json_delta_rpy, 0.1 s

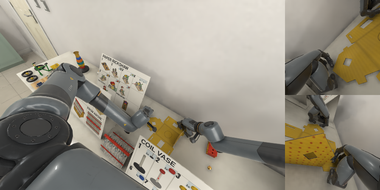R 525 -28 0, -3 2 -100, 64 77 -1, 9, tips 18 29 107, 25 63 108, 6 44 75, -13 40 67. L 496 216 1, 5 21 -98, -100 0 -5, 9, tips 17 -29 107, 26 -64 108, 6 -44 75, -13 -40 66. Base. Head 29 49. Camera 117 37 708, 58 32 -75, 48 -88 0

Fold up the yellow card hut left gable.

{"right": {"position": {"x": 0.1, "y": 0.1, "z": -1.2}}, "left": {"position": {"x": -1.1, "y": -4.6, "z": 0.5}, "grip": 0.10}}
